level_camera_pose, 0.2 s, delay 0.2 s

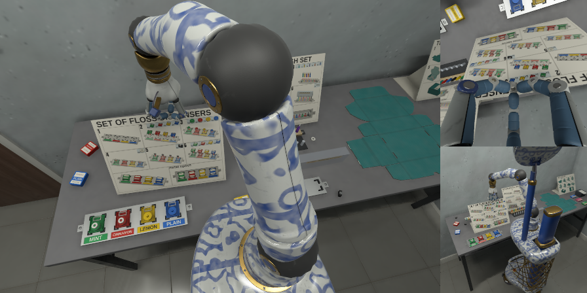R -151 502 445, 0 100 2, -84 -1 55, 12, tips 0 -15 133, 12 7 133, -11 7 133. Base. Head -10 57. Camera 799, 0 83 55, 100 0 0
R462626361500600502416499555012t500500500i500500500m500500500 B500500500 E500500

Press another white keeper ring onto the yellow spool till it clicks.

R452644337499600501411499546000t500508494i490493492m511494492
